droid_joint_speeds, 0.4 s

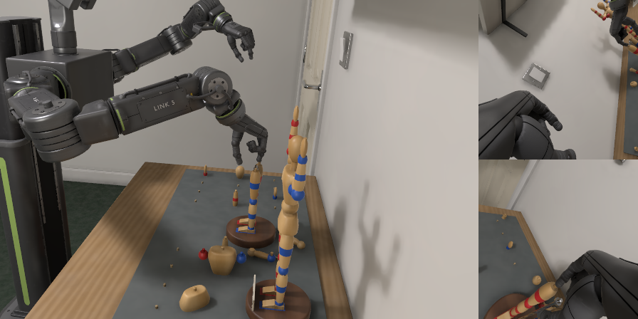R joints 91 53 -76 88 88 -66 2, 605 -237 203, 3 1 -100, 85 53 3, 21, tips 13 17 104, 12 65 106, 6 37 62, -8 34 55, -18 33 50. L joints 116 56 -82 109 83 -63 17, 540 168 372, 42 1 -91, -72 61 -33, 17, tips 13 -19 104, 12 -60 105, 6 -37 62, -8 -33 55, -18 -33 50. Torso joints 586. Base. Camera 672 -1070 538, -10 92 -38, 99 13 6

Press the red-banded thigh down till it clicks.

[0.11, 0.00, 0.02, 0.00, 0.04, -0.10, 0.02, 0.55, 0.000, -0.015, 0.000, 0.001, 0.021, -0.001, 0.000, 0.000, 0.000, 0.000, 0.000, 0.000, 0.000, 0.000, 0.000, 0.01, 0.02, 0.01, 0.03, 0.00, -0.01, 0.01, 0.79, 0.000, 0.000, 0.000, 0.000, 0.000, 0.000, 0.000, 0.000, 0.000, 0.000, 0.000, 0.000, 0.000, 0.000, 0.000, 0.000, 0.000, 0.000, 0.000]
